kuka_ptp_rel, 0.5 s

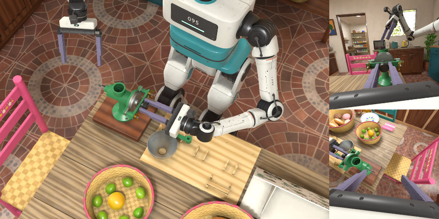R joints 63 61 -26 114 -94 102 18, 477 -293 279, 43 25 -87, 44 -90 -5, 128. L joints 24 31 -33 99 -63 51 -68, 458 -19 164, 11 -99 -2, -99 -11 8, 32. Torso joints 316. Base. Camera 1127 524 1664, -41 -27 -87, -55 84 -1

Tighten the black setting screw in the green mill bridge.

L: PTP_REL {A1 -3.28, A2 -5.42, A3 7.04, A4 0.06, A5 -7.16, A6 5.88, A7 -56.68}
L: GRIP(47.3)
